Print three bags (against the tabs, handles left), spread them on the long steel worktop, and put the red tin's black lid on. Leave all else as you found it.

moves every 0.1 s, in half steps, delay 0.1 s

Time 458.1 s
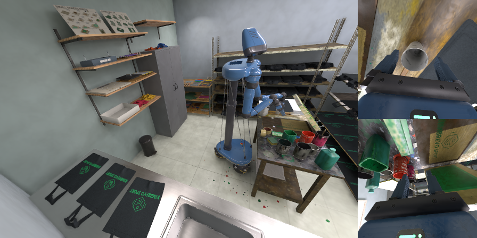C532 R770716565553581474545500589046e673713580 L834767669500600500512500599093e755708674

L500438500500502498500
L498416500499504494500
L492408502498508488500
L486414501494516481500
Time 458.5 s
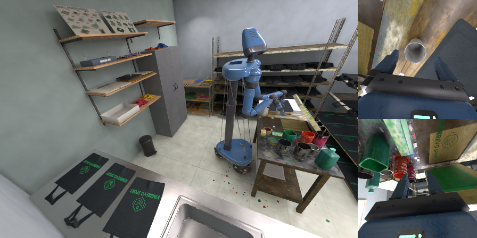C532 R770716565553581474545500589046e673713580 L834755669502600499513501599093e754708674

L482426502493520475500
L482432502492522473500
L484434503492522473500
L484434501492522473500
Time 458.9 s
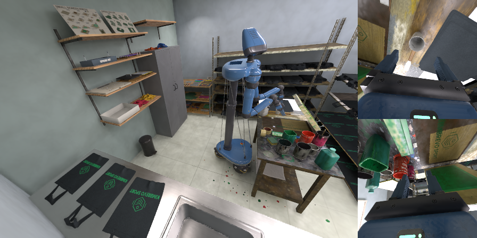C532 R770716565553581474545500589046e673713580 L831738669519598493527502596093e746711675

L484436501492522473500
L486446501493518477500
L490460500494512483500
L494480499496508493500
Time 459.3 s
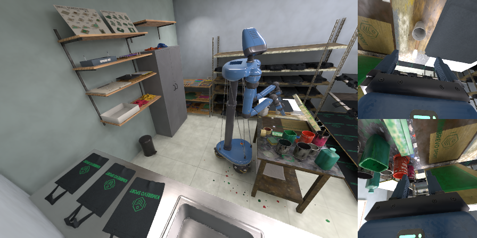C532 R770716565553581474545500589046e673713580 L827724670536592483542500591093e738712676

L498494500
L500500500500500500500
hold
L500500500
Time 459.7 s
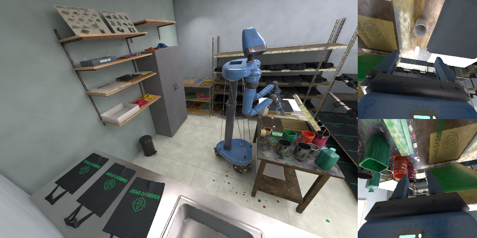C532 R770716565553581474545500589046e673713580 L827721669539590480545500589093e737712677

hold
hold
B500497500
B499488500
B499476500
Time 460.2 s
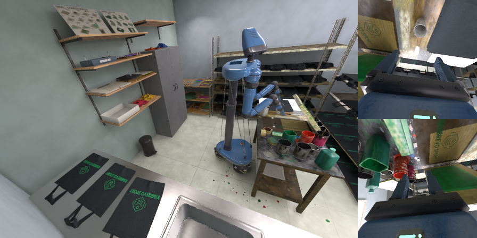C532 R770716565553581473545500589046e673713579 L826722669539590480545500589093e737712676

B499465499
B498456499
B498450499
B498449499
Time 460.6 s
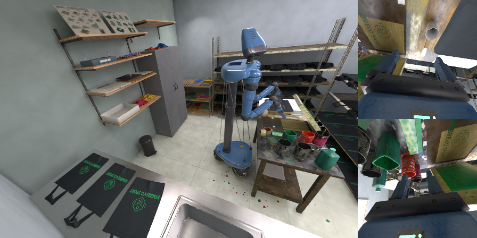C532 R762716550552581473545500589046e666713567 L818722654539590480546500589093e730712664

B498452499
B498458500
B499466500
B499477500
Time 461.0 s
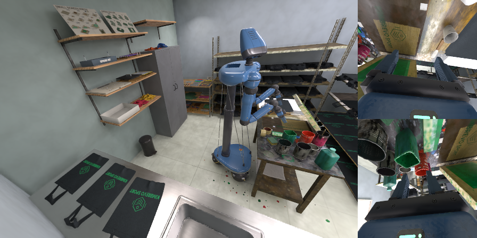C532 R751716531553581474545499589046e655713548 L808721635539590480546500589093e719712645

B499488500
hold
hold
hold
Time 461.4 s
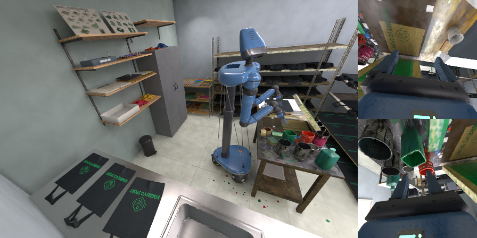C532 R748716527553581474545500589046e651713542 L805721631539590480546500589093e716712639

hold
hold
R492502493502500502540 B500500500
R474514493506502507540
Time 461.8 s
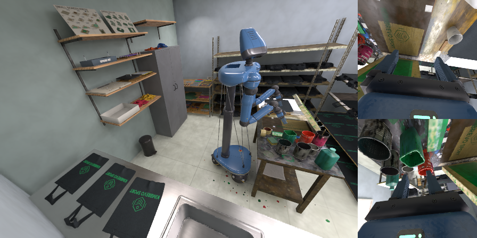C532 R749716527552581473545500589046e652713542 L806722632539590480546500589093e716712639

R453528491507506513540
R432540488512508520540
R414548481515508523537
R410554478516510525500
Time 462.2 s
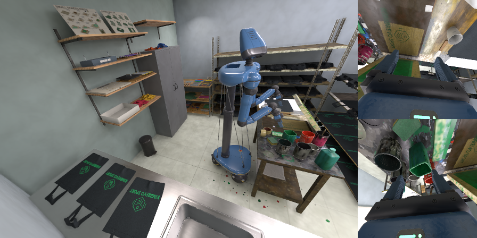C532 R737723525541588478549498587079e646713543 L806722632539590480546500589093e716712639

R410558478516510525500
R416560479516510525500
R421564482515508523500
R425570485513508522500
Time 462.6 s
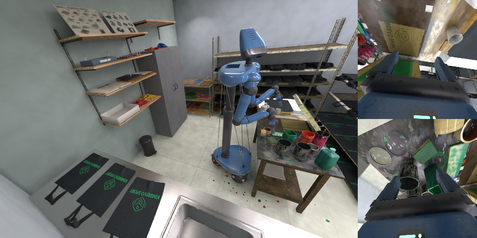C532 R717736520523597487556498583094e634711548 L806721632539590480546500589093e716712639

R428574487512508520500
R432576486512508520500
R436574485510506518500
R448562488509506514500
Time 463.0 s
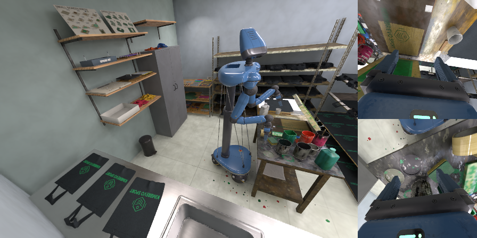C532 R702753517507600496561499579094e628709556 L806721632539590480546500589093e716712639

R463544491506504511500
R481522496502502508500
R494506499
R500500500500500500500
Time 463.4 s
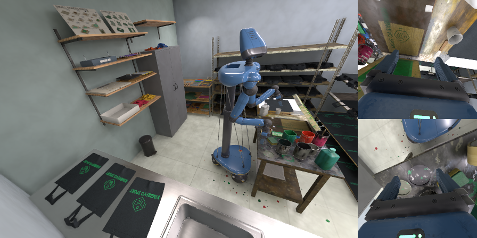C532 R695762516500600500563500578094e628708560 L806722632539590480546500589093e716712639

hold
hold
R500524500
R498552500
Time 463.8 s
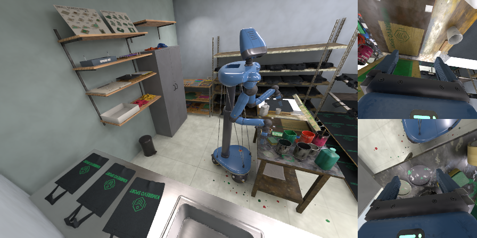C532 R695762516500600500563500578094e628708560 L806721632539590480546500589093e716712639

R498568500
R500568500
R502552500
R502532500
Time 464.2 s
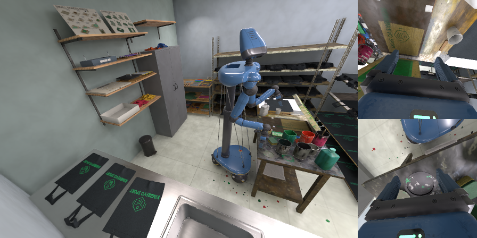C532 R695777516500600500563500578094e629708560 L806721632539590480546500589093e716712639

R505516495
R510506492
R512502491
R512500491
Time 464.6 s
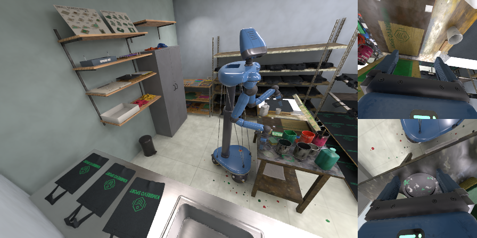C532 R696780514500600500563500578094e630709559 L806721632539590480546500589093e716712639

R507500494
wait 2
R500500500500500500494
R500500500500500500495
hold
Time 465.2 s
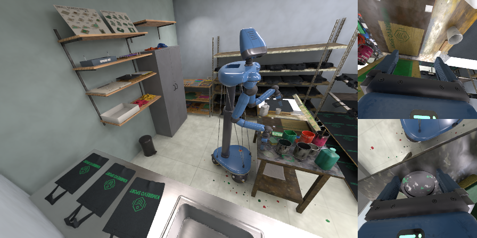C532 R698780514500600500563500578094e632709557 L806721632539590480546500589093e716712639

hold
R498498500500500500505
hold
R500500500
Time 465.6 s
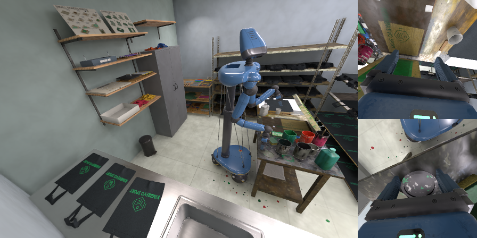C532 R697780513500600500563500578093e632709558 L806722632539590480546500589093e716712639

hold
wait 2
R502474500
R504448499
R506434501
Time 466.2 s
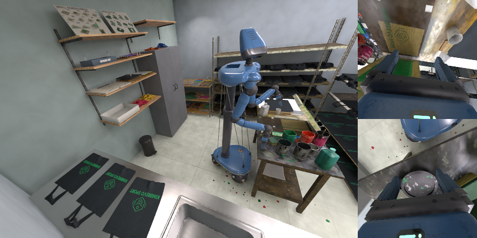C532 R698776513500600500563500578093e632709558 L806722632539590480546500589093e716712639

R508428500
R514424499498500498500
R522422499497498495500
R535422499496498491500
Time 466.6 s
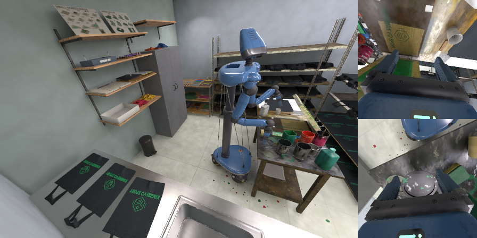C532 R700760513501600499563500578093e632709557 L806722632539590480546500589093e716712639

R547422498493498487500
R563426499490496482500
R575428498489496476500
R584436499489494478500
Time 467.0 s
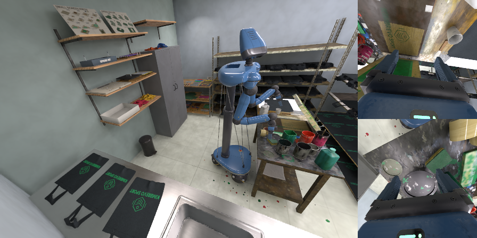C532 R712743513513599493561498579093e636711552 L806721632539590480546500589093e716712639

R592448499490494484500
R598464500494494489500
R600476499497494495500
R600488501498494500500
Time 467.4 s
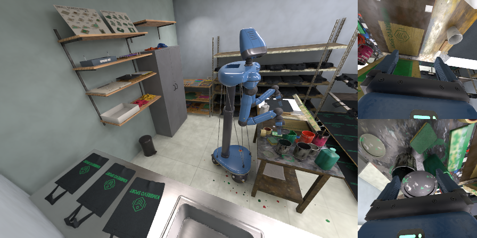C532 R733733513525596487557496582093e649713544 L806721632539590480546500589093e716712639

R600496501501494504500
R600498501501494504500
R601498503501494504500
R599500504501494506500
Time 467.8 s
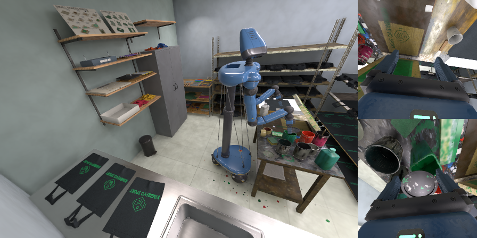C532 R756732513522597488553498585093e671712538 L806722632539590480546500589093e716712639

R598500502503494505500
R595500502504494507500
R591502503504494511500
R584502503508494517500
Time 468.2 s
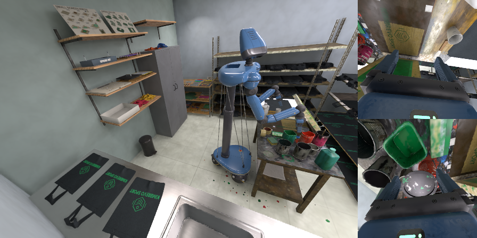C532 R777732514516598491549500587093e692705534 L806722632539590480546500589093e716712639

R578502504510494518500
R566502502510494516500
R549502502507496515500
R527500500
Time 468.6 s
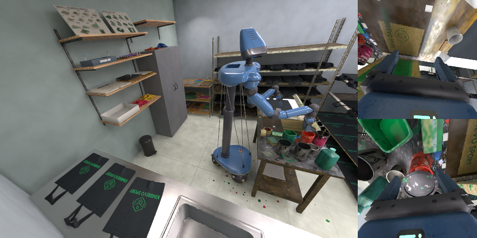C532 R794733515502600499545500589093e713691531 L806722632539590480546500589093e716712639

R506498501502500502500
R498500500
hold
hold
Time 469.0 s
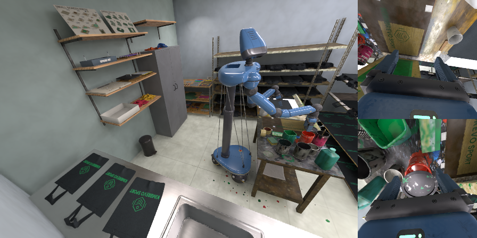C532 R796733515500600500545500589093e718686530 L806721632539590480546500589093e716712639

hold
R500524500
R498546498
R497552497
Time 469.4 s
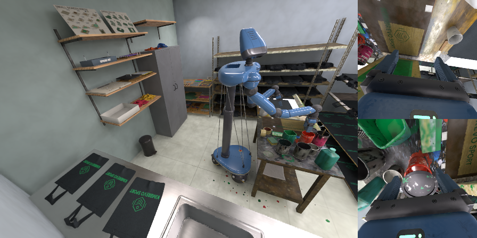C532 R796737515500600500545500589093e718686530 L806722632539590480546500589093e716712639

R497546497
R498536498
R500524500500500500510
R500510500
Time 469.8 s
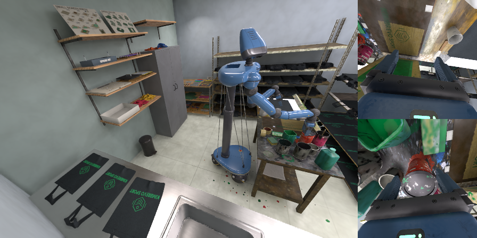C532 R796746514500600500545500589093e717687530 L806721632539590480546500589093e716712639

R500502500
hold
hold
hold
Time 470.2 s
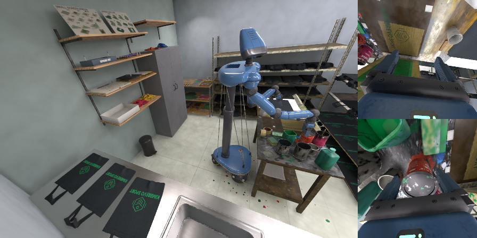C532 R796747514500600500545500589094e717687530 L806722632539590480546500589093e716712639

R500498500
hold
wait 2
R496488501
R497476503500500500472
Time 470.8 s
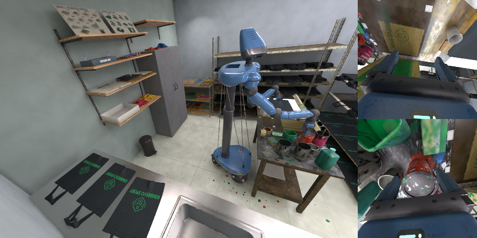C532 R796746514500600500545500589094e717687530 L806722632539590480546500589093e716712639

R502472500
R513474493
R526484486
R533498483
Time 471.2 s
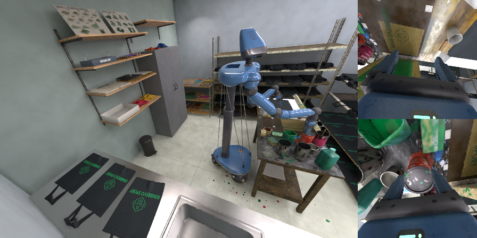C532 R797741513500600500545500589066e718686529 L806721632539590480546500589093e716712639

R528512486
R516522490
R505524497
R502520500
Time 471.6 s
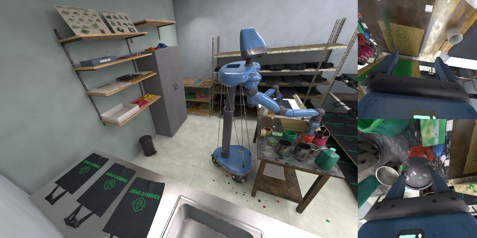C532 R802744511499600500545500589066e724678527 L806722632539590480546500589093e716712639

R500520500
R498526500
hold
hold
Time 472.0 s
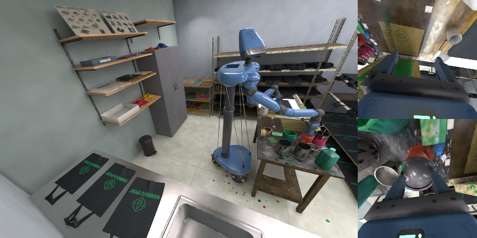C532 R803745510501600500545500589066e726677527 L805721632539590480546500589093e716712639

hold
hold
hold
R498504500
R496478501
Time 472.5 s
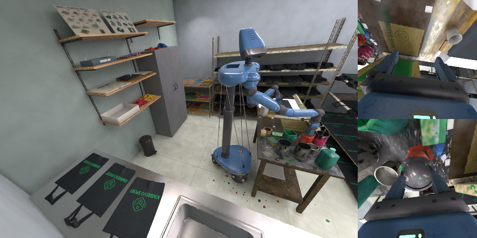C532 R803745510500600500545500589066e726677527 L805721632539590480546500589093e716712639

R497442503500500498500
R491418506497500495528
R476422511493500487500
R465436518490500482500
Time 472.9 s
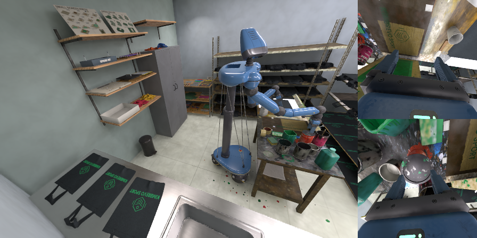C532 R802735511502600499545500589066e723681528 L806722632539590480546500589093e717713639

R457448521487500478500
R456454522486500474500
R459464519489500476500
R468474515492500483500
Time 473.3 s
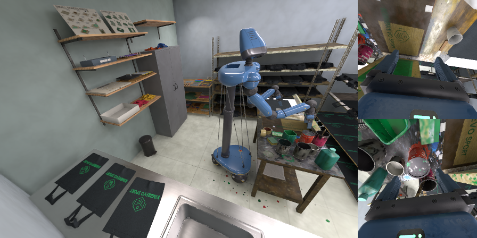C532 R793722515519598490545500589094e709695533 L806721632539590480546500589093e716712639

R482484510494500491500
R493494504
hold
hold
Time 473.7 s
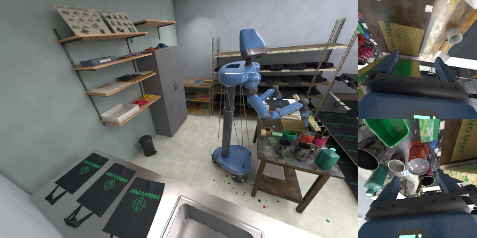C532 R789718518528595486545500589094e703699536 L806721632539590480546500589093e716712639

hold
hold
hold
B498500500
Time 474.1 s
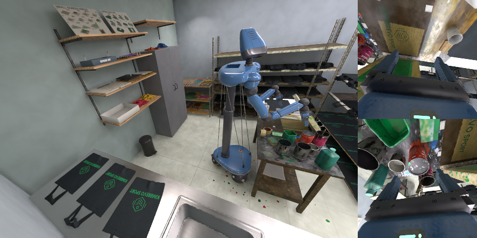C532 R789718517527595486545500589094e703699536 L806722632539590480546500589093e716712639

B488500500
B472500500
B458500500
B452500500
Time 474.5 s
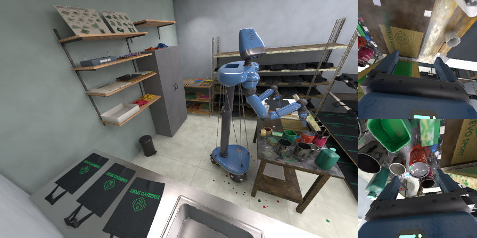C532 R784720520526595486545500589094e698699538 L801723634538590480546500589093e711712642

B453500500
B463500500
B479500500
hold
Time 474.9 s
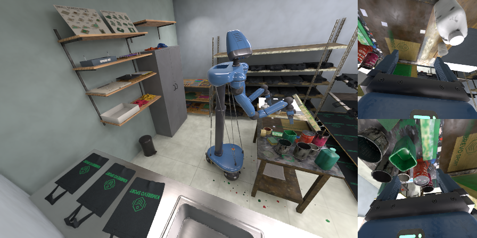C532 R763717531528595485545500589094e680699547 L780720645540589480546500589093e693712651

hold
hold
hold
hold
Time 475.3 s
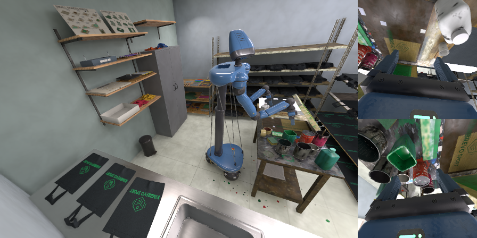C532 R767719529527595486545500589094e679699548 L784722643538590480546500589093e693712651

hold
hold
hold
hold
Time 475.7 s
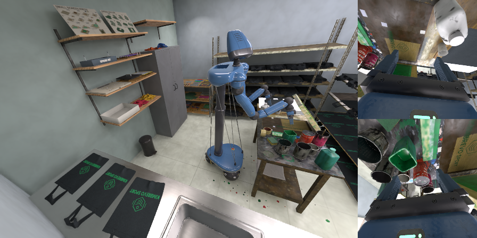C532 R764718530528595486545500589094e679699548 L781721644539590480546500589093e692712652

hold
hold
hold
hold
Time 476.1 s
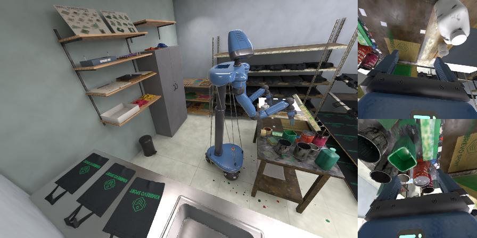C532 R765718529527595486545500589094e679699548 L782722644539590480546500589093e693712651

hold
hold
hold
hold
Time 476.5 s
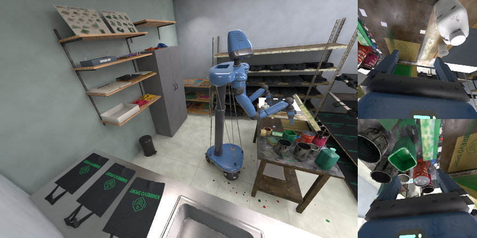C532 R765718530527595486545500589094e679699548 L782722644539590480546500589093e692712652

hold
hold
hold
hold
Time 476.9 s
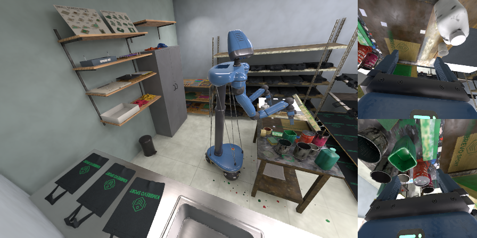C532 R765718530527595486545500589094e679699548 L782721644539590480546500589093e692712651

hold
hold
hold
hold
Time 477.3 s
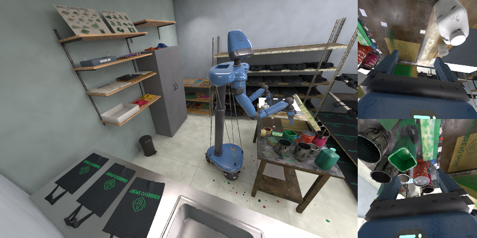C532 R765718530527595486545500589094e679699548 L782721644539590480546500589093e692712651

done
